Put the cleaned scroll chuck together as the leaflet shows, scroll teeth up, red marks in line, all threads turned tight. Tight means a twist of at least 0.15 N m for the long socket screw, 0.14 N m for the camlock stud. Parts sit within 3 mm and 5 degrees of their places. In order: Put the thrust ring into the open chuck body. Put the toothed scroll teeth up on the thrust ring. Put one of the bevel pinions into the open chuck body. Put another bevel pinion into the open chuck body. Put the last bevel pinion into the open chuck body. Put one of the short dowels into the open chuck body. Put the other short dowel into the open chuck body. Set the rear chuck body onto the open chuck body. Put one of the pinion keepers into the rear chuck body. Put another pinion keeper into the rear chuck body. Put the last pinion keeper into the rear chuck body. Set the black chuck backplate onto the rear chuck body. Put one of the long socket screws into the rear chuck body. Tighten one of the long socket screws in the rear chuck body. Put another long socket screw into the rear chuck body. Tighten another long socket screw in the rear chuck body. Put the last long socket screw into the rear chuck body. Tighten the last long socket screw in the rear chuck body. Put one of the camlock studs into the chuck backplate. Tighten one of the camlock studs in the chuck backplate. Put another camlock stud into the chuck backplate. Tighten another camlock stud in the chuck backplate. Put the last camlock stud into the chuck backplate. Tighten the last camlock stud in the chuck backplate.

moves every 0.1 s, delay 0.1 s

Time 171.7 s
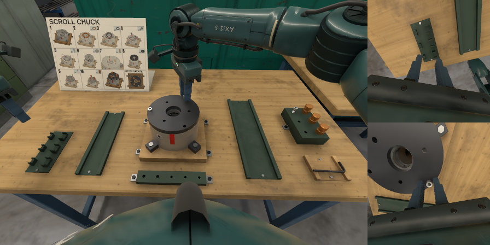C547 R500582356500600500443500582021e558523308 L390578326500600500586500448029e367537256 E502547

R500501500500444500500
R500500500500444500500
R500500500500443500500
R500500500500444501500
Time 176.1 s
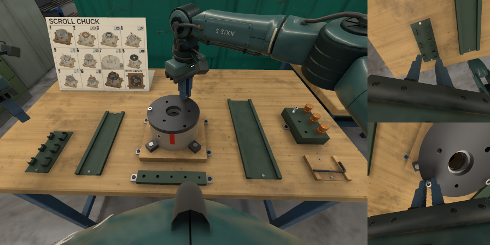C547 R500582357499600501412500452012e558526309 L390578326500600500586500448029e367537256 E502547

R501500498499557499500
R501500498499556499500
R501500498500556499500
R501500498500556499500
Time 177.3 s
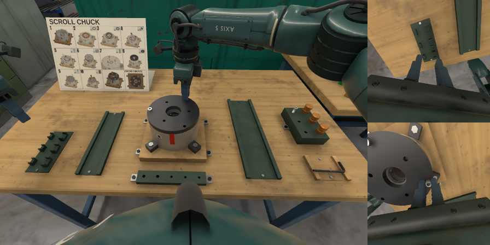C547 R500583356500600501530499595012e557521308 L390578326500600500586500448029e367537256 E502547

hold
hold
R499500500499490500510
R499500500499478500508
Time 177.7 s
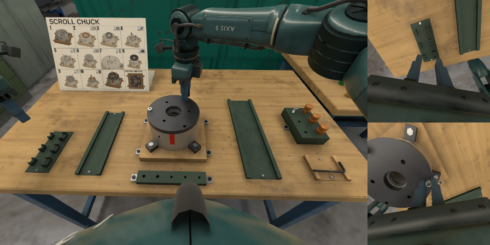C547 R500583356500600500526500597015e557521308 L390578326500600500586500448029e367537256 E502547

R500500500500463500500
R501500500500451501500
R501500500500445501500
R500500500500444500500
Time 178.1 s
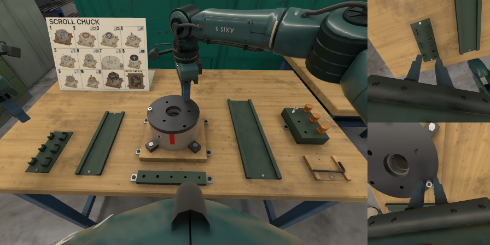C547 R500583356500600500462500592020e558523308 L390578326500600500586500448029e367537256 E502547

R499500500500443500500
R499500500500443500500
R500500500500444500500
R501500500500443500500
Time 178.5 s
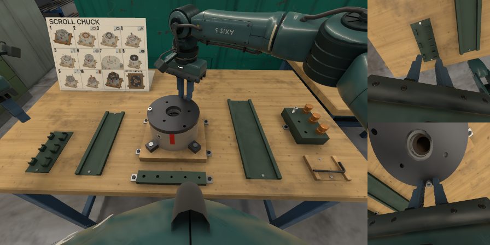C547 R500583356500600500403500524020e558525309 L390578326500600500586500448029e367537256 E502547

R500500500499443501500
R500500500499443501500
R500500500500444500500
R500500500500443500500
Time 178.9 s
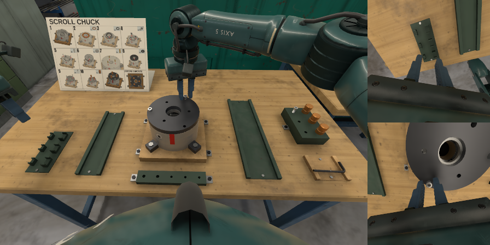C547 R500583356500600500417500445020e558526309 L390578326500600500586500448029e367537256 E502547

R500500500500443501500
R500500500500443501500
R500500500500444501500
R500500500500444500500
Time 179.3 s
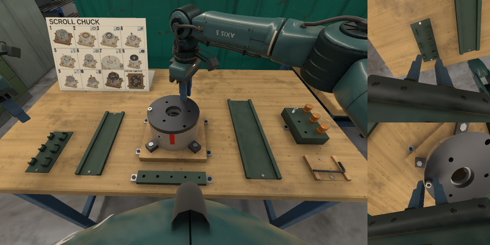C547 R500583356500600500475500403020e559528309 L390578326500600500586500448029e367537256 E502547

R500500500500443500500
R500500500499443500500
R500500500499443500500
R500500500500443500500
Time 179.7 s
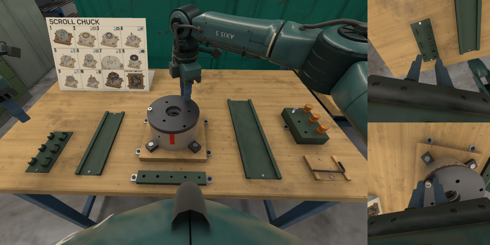C547 R500583356500600500554500416020e558529309 L390578326500600500586500448029e367537256 E502547

R500500500500443501500
R500500500500443501500
R500500500500443500500
R500500500500444500500
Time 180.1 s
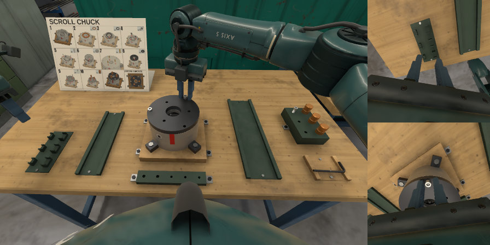C547 R500583356500600500600500494020e559530309 L390578326500600500586500448029e367537256 E502547

R499500500499444500500
R500500500499447500500
R500500500500466500500
hold
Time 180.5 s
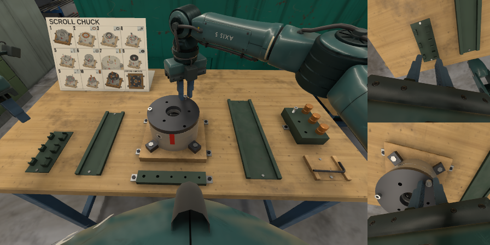C547 R500583356500600500586500551020e559530309 L390578326500600500586500448029e367537256 E502547

hold
hold
R500499500500510500480
R500499500500522500500
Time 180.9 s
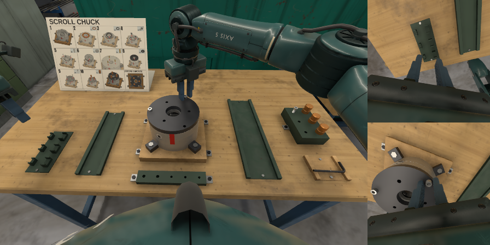C547 R500582356500600500590500544013e559530309 L390578326500600500586500448029e367537256 E502547

R500500500500537500500e499494500
R500500500500549500500
R500500500500555500500
R500500500500557499500
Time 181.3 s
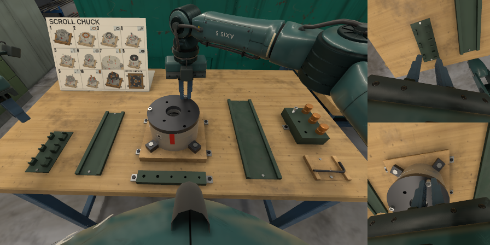C547 R500582356500600500597500475012e559528309 L390578326500600500586500448029e367537256 E502547

R501500500500556499500
R501500500500557499500
R501500500500556499500
R501500500500557499500
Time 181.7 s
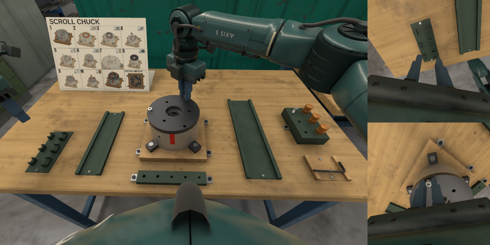C547 R500582356500600500555500417012e558528309 L390578326500600500586500448029e367537256 E502547

R501500500500557499500
R501500500500558499500
R502500499500557499500
R502500499500556499500
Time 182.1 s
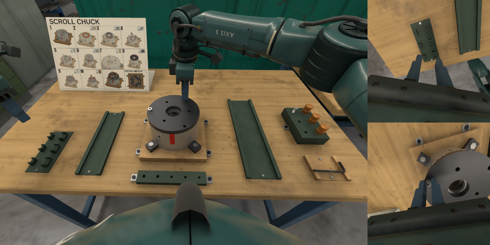C547 R500582356499600500475500403012e558527309 L390578326500600500586500448029e367537256 E502547

R502500499500556499500
R501499499500557499500
R501499499500556499500
R501499498499557499500
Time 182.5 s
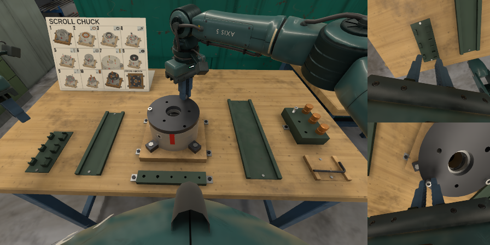C547 R500582356499600501412500452012e558526309 L390578326500600500586500448029e367537256 E502547

R501499498499557499500
R501499498499557499500
R501499498500557499500
R500499498500557499500
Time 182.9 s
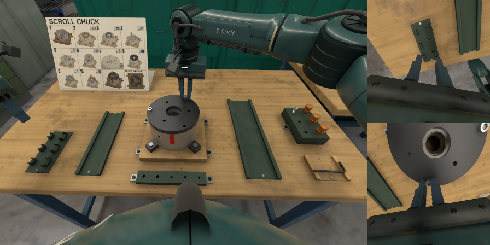C547 R500583357499600501410499543012e558525309 L390578326500600500586500448029e367537256 E502547

R500499498499556499500
R500499498499556499500e497494499
R500499498499556499500
R500499499500557499500
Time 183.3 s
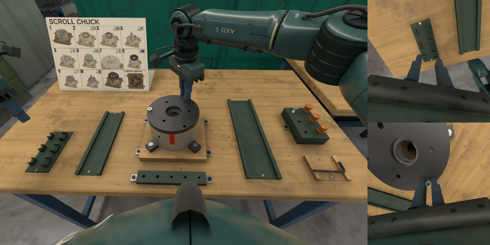C547 R500583356500600500461500592012e558523308 L390578326500600500586500448029e367537256 E502547

R500499499500556499500
R500499499500553500500
R500499499500534500500
hold
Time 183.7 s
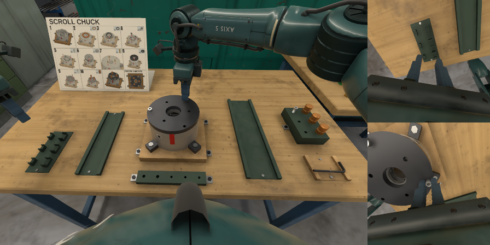C547 R500583356500600500531500595012e557521308 L390578326500600500586500448029e367537256 E502547

hold
hold
R500499500500490500510
R500499500500478500508
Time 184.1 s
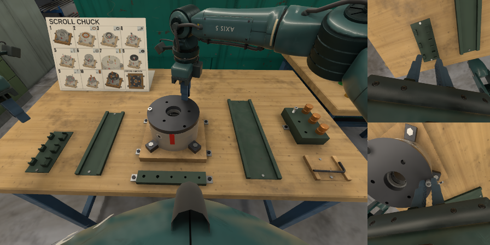C547 R500582356500600500521500598017e557521308 L390578326500600500586500448029e367537256 E502547

R500499499500463500500
R500500500499451500500
R500500500499445500500
R500501500500444501500
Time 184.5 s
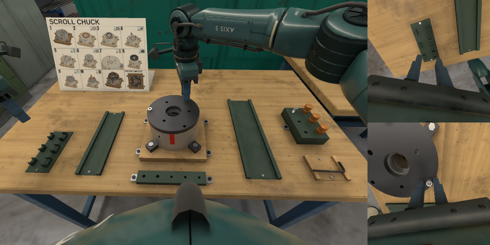C547 R500582356500600500452500588020e557523308 L390578326500600500586500448029e367537256 E502547

R500500500500443501500
R500500500500443500500
R500500500500444500500
R500500500500443501500
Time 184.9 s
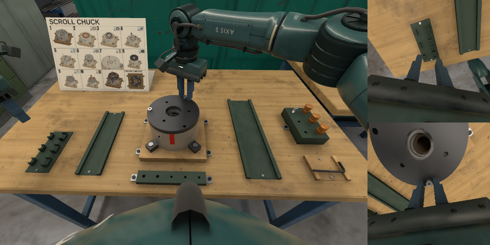C547 R500582356500600500403500524020e558525309 L390578326500600500586500448029e367537256 E502547

R500500500500443501500
R500500500500443500500
R499500500500444500500
R499500500500443500500
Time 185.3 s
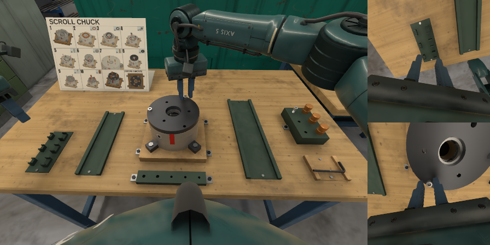C547 R500582356500600500412500453020e558526309 L390578326500600500586500448029e367537256 E502547

R500500500500444500500
R500500500499443501500
R500500500499443501500
R500500500500444500500
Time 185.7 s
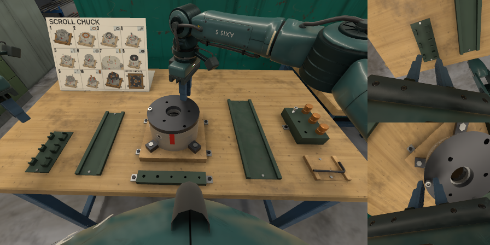C547 R500582356500600500474500403020e558528309 L390578326500600500586500448029e367537256 E502547

R500500500500443500500
R500500500500443500500
R500500500500444501500
R500500500499443501500
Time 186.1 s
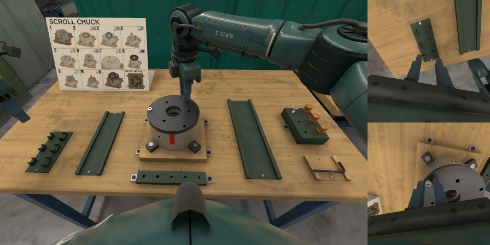C547 R500582356500600500554500416020e559529309 L390578326500600500586500448029e367537256 E502547

R501500500499443500500
R500500500500444500500
R500500500500443501500
R500500500500443501500
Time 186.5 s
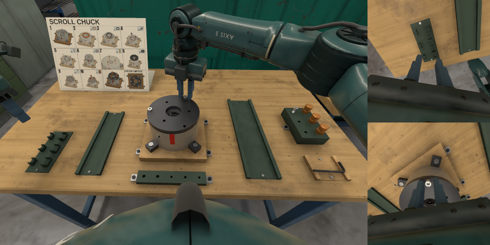C547 R500582356500600500599500483020e559530309 L390578326500600500586500448029e367537256 E502547

R500499500500443500500
R500499500500447500500
R500500500500466500500
hold
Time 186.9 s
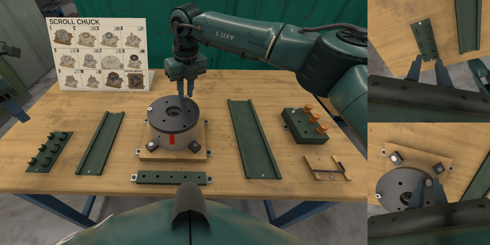C547 R500582356500600500585500552020e559530309 L390578326500600500586500448029e367537256 E502547

hold
hold
R500500500500510500480
R500500500500522500500e499494500
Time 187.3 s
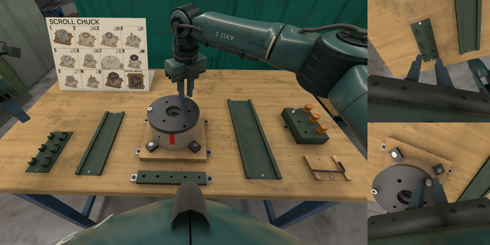C547 R500582356500600500588500548017e559530309 L390578326500600500586500448029e367537256 E502547

R500500500500537500500
R500500500500549499500
R500499500500555499500
R500499500500556499500
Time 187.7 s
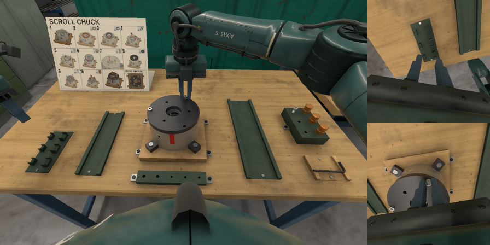C547 R500582356500600500599500484012e558528309 L390578326500600500586500448029e367537256 E502547

R501499500500556500500
R501499500501557499500
R501499500501558499500
R501499500500558499500
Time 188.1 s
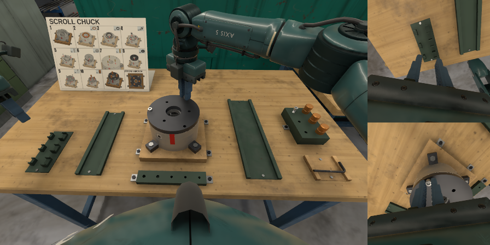C547 R500582356500600500546500411012e558528309 L390578326500600500586500448029e367537256 E502547

R501499500500556500500
R502499500500557499500
R502499499500557499500
R502499499500557499500
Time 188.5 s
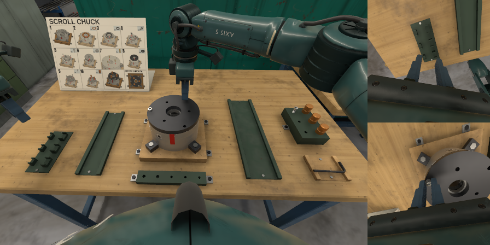C547 R500582356499600500465500406012e558527309 L390578326500600500586500448029e367537256 E502547

R502499499500556499500
R502499499500557499500
R501499498500556499500
R501499498500556499500
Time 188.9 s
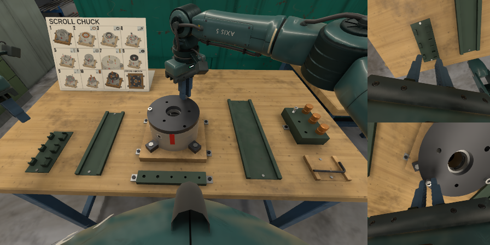C547 R500582356499600501407499462012e558526309 L390578326500600500586500448029e367537256 E502547

R501499498499557499500
R501499498499556499500
R501499498499557499500
R500499498500556499500
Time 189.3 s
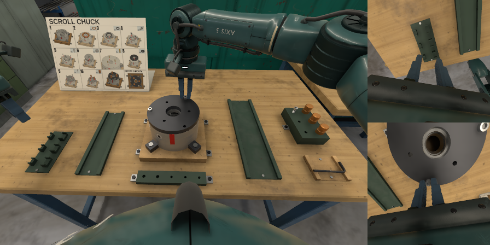C547 R500582357499600500406499533012e558525309 L390578326500600500586500448029e367537256 E502547

R500499498500557499500
R500499498499557499500e498492498
R500499498499557499500
R500499498499557499500
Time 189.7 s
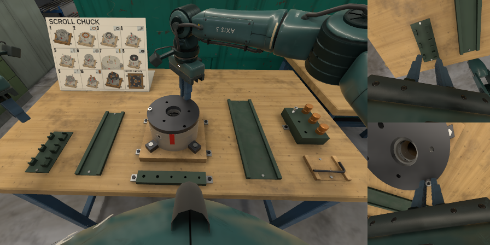C547 R500582356500600500461500592012e558522308 L390578326500600500586500448029e367537256 E502547

R500499499500557500500
R499499499500553500500
R499499499500534500500
R499499499500513500500
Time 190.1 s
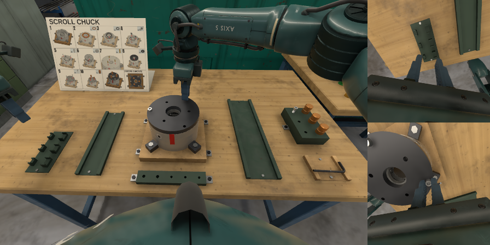C547 R500583356500600500529500596012e557521308 L390578326500600500586500448029e367537256 E502547

hold
hold
R500499500500490500510
R499499500500478500508
